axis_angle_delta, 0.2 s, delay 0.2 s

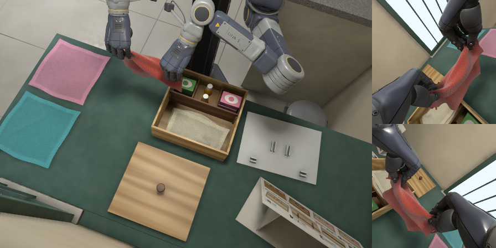R 405 -164 293, 2 0 -100, 95 32 2, 0, tips 15 36 125, 21 52 126, 2 48 126, -13 47 122, -28 49 109. L 407 -11 271, 1 0 -100, -93 36 -1, 0, tips 15 -39 125, 23 -53 127, 1 -51 126, -13 -47 121, -28 -49 109. Base. Camera 891 154 1130, -36 -6 -93, -33 94 7

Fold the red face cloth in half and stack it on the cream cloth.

right position: -1.4 -5.3 0.0; rotation: -0.25 0.96 0.11 0.9; thumb: 0.6 4.0 -2.2; index: -0.2 -2.4 -1.1; middle: 0.3 -1.1 -0.7; ring: 0.0 0.0 0.0; little: 0.0 0.1 0.0
left position: -1.4 -5.3 -0.8; rotation: 0.34 0.83 -0.44 1.0; thumb: 0.6 -3.9 -2.1; index: -0.4 2.5 -1.2; middle: 0.3 1.2 -0.6; ring: 0.0 0.0 0.0; little: 0.0 0.0 0.0
base: 0.0 0.0 0.0
